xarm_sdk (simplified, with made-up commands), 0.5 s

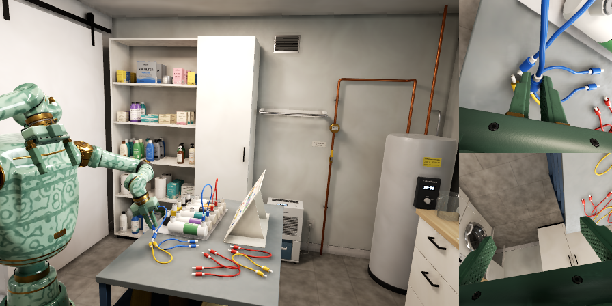R 370 -216 436, 42 -1 -91, 0 100 -1, 110. L 451 207 82, 31 17 -94, 92 21 34, 14. Base. Camera 1036 -932 642, -21 96 -17, 97 22 4
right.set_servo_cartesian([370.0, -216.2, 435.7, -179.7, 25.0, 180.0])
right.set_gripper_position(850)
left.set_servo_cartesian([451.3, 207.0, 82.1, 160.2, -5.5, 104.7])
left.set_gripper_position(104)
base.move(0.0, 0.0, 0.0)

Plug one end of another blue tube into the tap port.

right.set_servo_cartesian([370.0, -216.6, 435.6, -179.7, 25.0, 180.0])
left.set_servo_cartesian([436.1, 274.3, 92.7, 159.5, -24.4, 92.0])
left.set_gripper_position(0)
base.move(0.0, -0.1, 0.0)
